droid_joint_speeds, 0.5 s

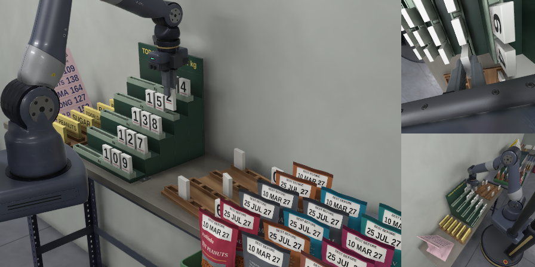R joints -16 28 88 0 63 -91, 476 119 229, 0 0 -100, 96 29 0, 11. Torso joints 498. Base. Camera -165 -1448 762, 40 84 -37, 90 -43 -2

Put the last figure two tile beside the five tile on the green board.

[0.00, 0.03, 0.02, 0.00, -0.05, 0.00, 1.00, 0.000, 0.000, 0.000, 0.000]
